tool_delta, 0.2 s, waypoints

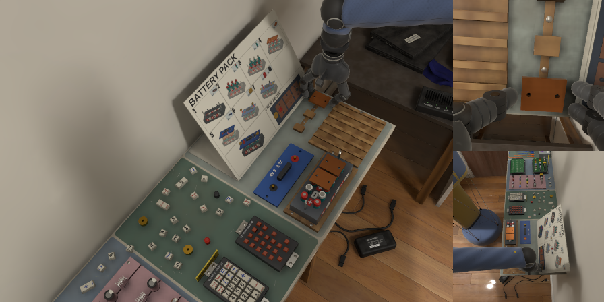R 217 1057 874, 0 100 0, -80 0 59, 65, tips 0 -25 177, 15 63 178, -15 63 178. Base. Camera 1092, -8 83 55, 100 9 0

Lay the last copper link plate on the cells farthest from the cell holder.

R500500510500500500488t500506500i500494500m500494500 B500500500
